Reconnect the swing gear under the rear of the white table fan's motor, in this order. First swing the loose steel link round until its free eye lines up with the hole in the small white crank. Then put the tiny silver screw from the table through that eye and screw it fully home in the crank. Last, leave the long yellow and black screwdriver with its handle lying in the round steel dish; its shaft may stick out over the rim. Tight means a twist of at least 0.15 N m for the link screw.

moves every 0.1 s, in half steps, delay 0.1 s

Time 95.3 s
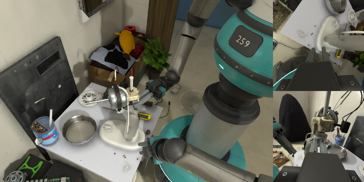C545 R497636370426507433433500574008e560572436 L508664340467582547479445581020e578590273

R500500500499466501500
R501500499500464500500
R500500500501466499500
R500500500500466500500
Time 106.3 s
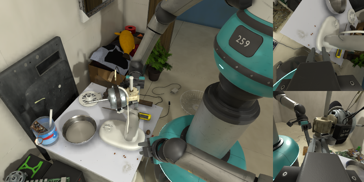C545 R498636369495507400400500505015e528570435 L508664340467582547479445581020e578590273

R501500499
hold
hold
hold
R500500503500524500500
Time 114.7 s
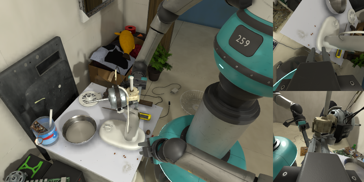C545 R498636369487507401401500513015e530570436 L508664340467582547479445581020e577590273

R499500501499560499500
R497500500499560499500
R499500501500558500500
R497500500501546499500
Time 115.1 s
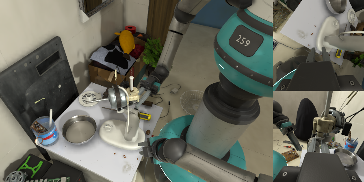C545 R498636369441506419419500559015e547570439 L508664340467582547479445581020e577590273

R496500498501534499500
R496500498500518500500
hold
hold
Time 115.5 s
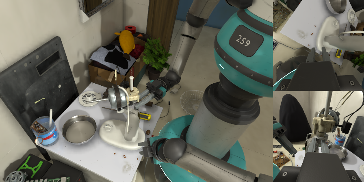C545 R498636369426507433433500574015e560572436 L508664340467582547479445581020e577590273

hold
hold
R500498500500500500485
hold
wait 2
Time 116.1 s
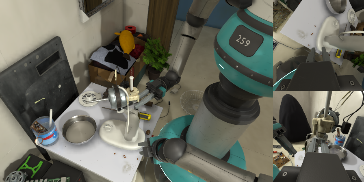C545 R498636369426507433433500574015e560572436 L508664340467582547479445581020e577590273

hold
hold
hold
hold
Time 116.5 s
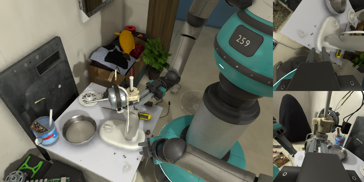C545 R498636369426507433433500574011e560572436 L508664340467582547479445581020e577590273

R500498500499500501507
hold
hold
R500500500
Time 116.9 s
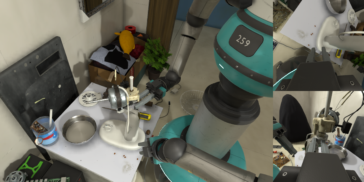C545 R498636369426506433433500574015e560572436 L508664340467582547479445581020e577590273

hold
R500502500
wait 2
R500502500500500500485
hold
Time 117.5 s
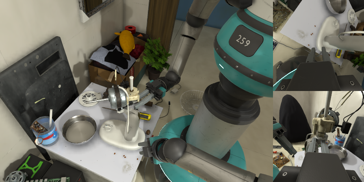C545 R498636369426506433433500574015e560573436 L508664340467582547479445581020e577590273

hold
hold
hold
hold
R503500500501488499500
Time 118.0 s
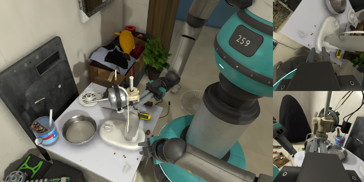C545 R498636369426506433433500574008e560573436 L508664340467582547479445581020e577590273

R503500500501476499500
R501500499500472500500
R501500499499472501500
R501500501500472500500
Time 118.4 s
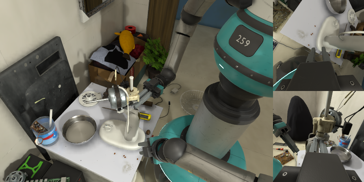C545 R498636369436507423423500564008e553571438 L508664340467582547479445581020e577590273

R501500501500474500500
R500500500500484500500
hold
hold
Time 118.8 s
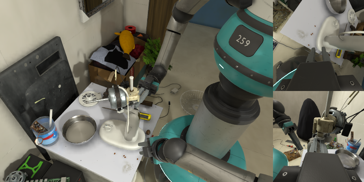C545 R498636369451506413413500550008e545570439 L508664340467582547479445581020e577590273

R499500501500490500500
R501500501500480500500
R501500501500476500500
R500500500500478500500
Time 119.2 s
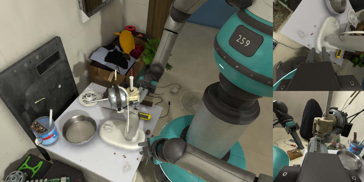C545 R498636369457506410410500543008e542569439 L508664340467582547479445581020e577590273

R500500500500478500500
R500500500501478501500
R499500501501486501500
R499500501500496500500
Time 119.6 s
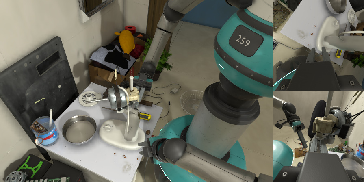C545 R499636369473507404404500527008e536569439 L508664340467582547479445581020e577590273

hold
hold
hold
hold
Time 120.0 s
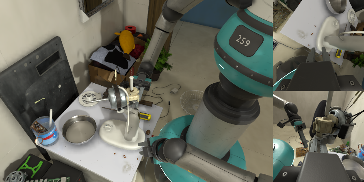C545 R499636369475507403403500525007e535569438 L508664340467582547479445581020e577590273

hold
R500500500500500500510
R500500500500500500508
hold
